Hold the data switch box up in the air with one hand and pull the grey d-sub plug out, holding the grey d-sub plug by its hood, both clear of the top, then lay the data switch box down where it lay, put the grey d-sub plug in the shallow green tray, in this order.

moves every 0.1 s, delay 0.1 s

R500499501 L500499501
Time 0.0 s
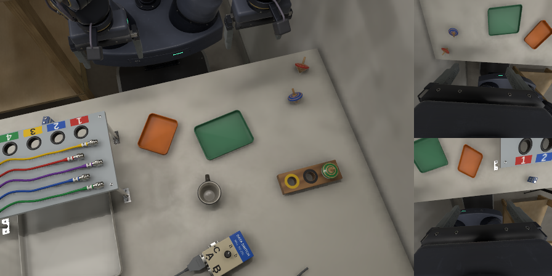C571 R448661353500600500403500476110e387605403 L528659366500600500403500475110e532605444

R499500501 L499500501
hold
Re500494500 Le500494500
R500500501e500490500 Le500490501
Re500489499 L500500501e500488501
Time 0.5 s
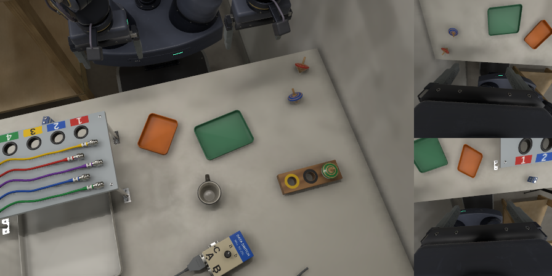C571 R447661353500600500403500476110e387604403 L528659366500600500403500476110e532604444

Re500488499 Le500488500
Re500485499 Le501485500
Re500483499 Le501483499
Re501482498 Le500482499
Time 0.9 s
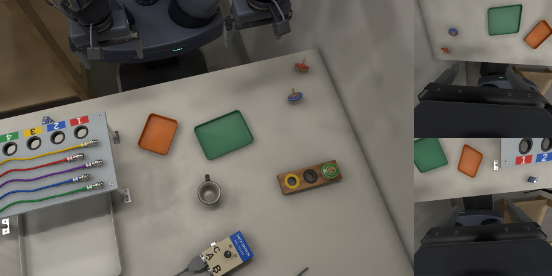C571 R448662353500600500403500475110e387598402 L528660366500600500403500475110e532599444

Re501481498 Le500481498
Re502480497 Le500480498
Re502480497 Le500480497
Re502480496 Le501479497
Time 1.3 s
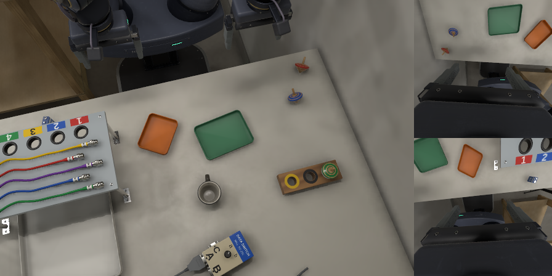C571 R448662353500600500403500475110e388590401 L528660366500600500403500475110e532590444

Re502480496 Le501480496
Re503480496 Le501480495
Re504480495 Le500480495
Re504480494 Le500480494
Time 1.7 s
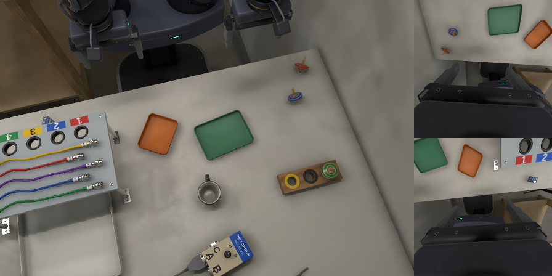C571 R448662353500600500403500476110e389581400 L528660366500600500403500475110e532581442

Re504481494 Le501480494
Re504482494 L500499501e501482494
Re503484495 Le501484494
R499499501e503488495 Le500488495
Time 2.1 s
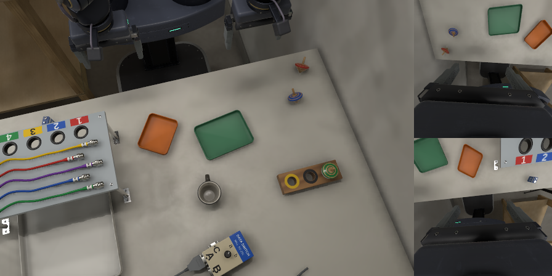C571 R448662353500600500403500476110e391572397 L528659366500600500403500475110e532573439

Re502491497 L499498501e500490496
R500498501e502492497 Le500492497
Re501495498
hold
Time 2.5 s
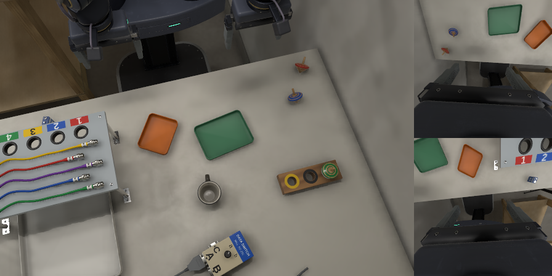C571 R448662353500600500403500475110e392568395 L528659366500600500403500475110e533568437

R499499501
hold
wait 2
B505500500
B517501500
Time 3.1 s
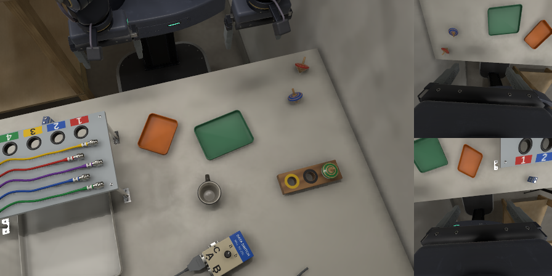C571 R448662353500600500403500476110e392567395 L528659366500600500403500475110e533568437

B528502500
B530501500
B521501500
hold
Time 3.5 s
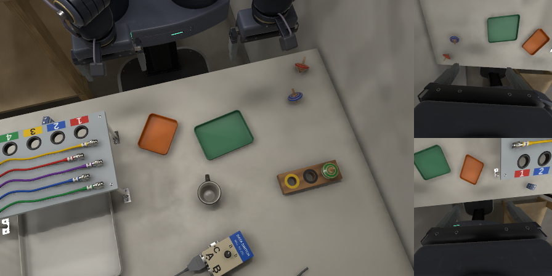C571 R451662343500600500403500476110e395567386 L531660356500600500403500475110e535568428

B501500500
B501500500
B502500500
B504500500
